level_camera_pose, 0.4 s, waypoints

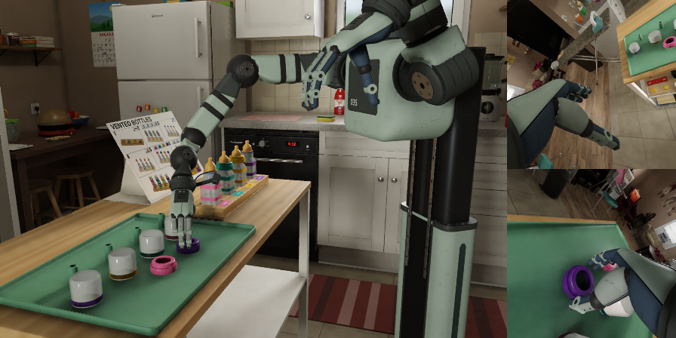R -167 407 1024, 0 100 1, 2 1 -100, 67, tips 13 0 104, 20 79 106, 5 80 105, -8 34 55. L 121 48 622, 0 100 0, 96 0 26, 81, tips 13 10 103, 18 -89 104, 3 -90 105, -11 -90 102. Base. Camera 442, 0 23 97, 100 1 0
R458602506500600501502501400067t500500500i500500500m500500500r500500500 L530512405500600500596500526081t500500500i500500500m500500500r500500500 B500500500

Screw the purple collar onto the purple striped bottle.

R458606506500600501502501400039t500510500i500494500m500492500 L530512406500600500596500526081
